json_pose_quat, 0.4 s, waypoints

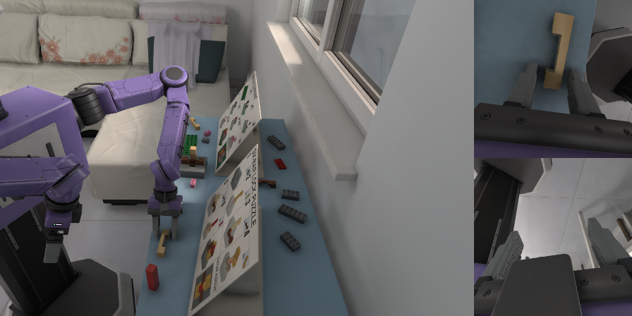R 265 -82 154, -25 -24 -94, 70 -71 0, 94. L 411 157 20, 12 -27 -96, -91 -41 0, 44. Base. Camera 853 -363 822, -32 73 -60, 90 44 7
{"right": {"position": [0.265, -0.082, 0.154], "rotation": [0.066, 0.910, 0.374, -0.164], "gripper": 0.094}, "left": {"position": [0.411, 0.157, 0.020], "rotation": [0.079, 0.830, -0.537, 0.125], "gripper": 0.044}, "base": [0.000, 0.000, 0.000]}

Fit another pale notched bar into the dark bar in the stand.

{"right": {"rotation": [0.065, 0.909, 0.379, -0.161]}, "left": {"rotation": [0.076, 0.831, -0.535, 0.130], "gripper": 0.000}, "base": [0.000, 0.000, -0.001]}
